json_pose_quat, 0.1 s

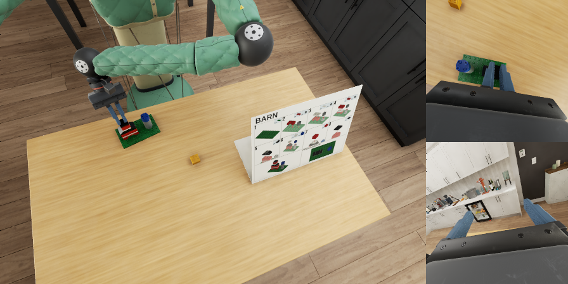R 688 -381 677, 99 15 -7, 14 -98 -14, 110. L 556 -216 128, 59 7 -80, 12 -99 0, 12. Camera 1038 -111 857, -35 21 -91, 39 92 6
{"right": {"position": [0.688, -0.381, 0.677], "rotation": [0.098, -0.732, -0.003, -0.674], "gripper": 0.110}, "left": {"position": [0.556, -0.216, 0.128], "rotation": [0.018, -0.948, -0.059, -0.313], "gripper": 0.012}}

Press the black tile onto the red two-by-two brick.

{"left": {"position": [0.555, -0.215, 0.128], "rotation": [0.019, -0.953, -0.059, -0.298], "gripper": 0.041}}
